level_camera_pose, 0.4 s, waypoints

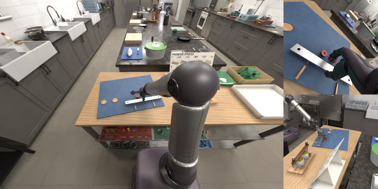R 8 599 507, -1 100 0, -22 0 97, 39, tips 15 20 125, 24 74 126, 6 74 126, -10 41 66, -21 39 60. Base. Head 0 48. Camera 1511, 0 74 67, 100 0 0
R502650377499600500478500597039t500500500i500500500m500500500r500500500l500500500 B500500500 E500500

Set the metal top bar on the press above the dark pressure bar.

R503656377500600500478500597039t500499500i500501500m500501500l501500499
